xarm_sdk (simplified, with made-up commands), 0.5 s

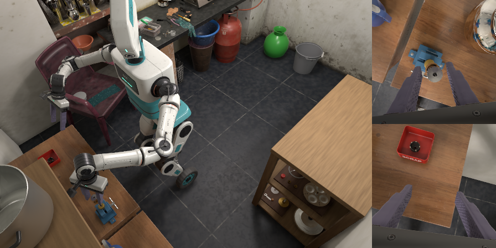R 539 -158 977, 45 7 -89, 17 -99 0, 82. L 583 392 1031, 19 -6 -98, 56 -82 16, 46. Base. Camera 516 990 2040, -36 -50 -79, -77 64 -5
right.set_servo_cartesian([538.9, -158.4, 976.6, 179.8, -27.2, 9.7])
right.set_gripper_position(543)
left.set_servo_cartesian([583.2, 392.1, 1030.6, 171.0, -6.8, 35.4])
left.set_gripper_position(306)
base.move(0.0, 0.0, 0.0)

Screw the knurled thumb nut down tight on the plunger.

right.set_servo_cartesian([538.9, -158.4, 976.5, 179.8, -27.1, 9.6])
left.set_servo_cartesian([581.8, 391.0, 1025.1, 177.3, 1.2, 95.8])
left.set_gripper_position(246)
